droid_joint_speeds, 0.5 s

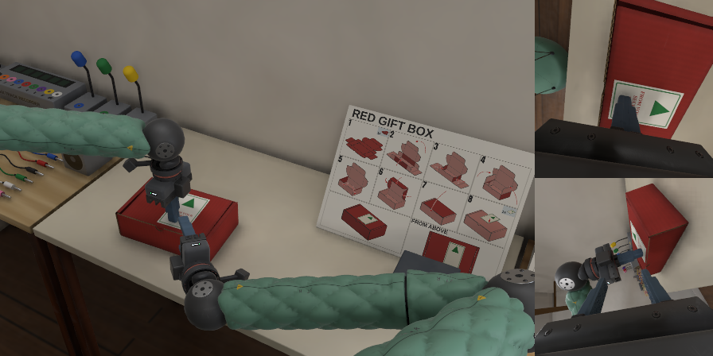R joints 83 54 -109 137 -24 -60 -163, 676 -92 138, 90 43 -8, -11 4 -99, 60. L joints 99 22 -107 94 -83 75 -39, 797 -34 81, 1 0 -100, 95 -33 1, 0. Torso joints 592. Base. Camera -173 -366 948, 79 10 -60, 12 -99 -1

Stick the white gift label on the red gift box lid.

[0.00, 0.00, 0.00, 0.00, 0.01, 0.00, 0.00, 0.45, 0.01, -0.09, 0.00, -0.21, 0.06, 0.02, -0.12, 1.00, -0.003, 0.000, 0.000, 0.000]
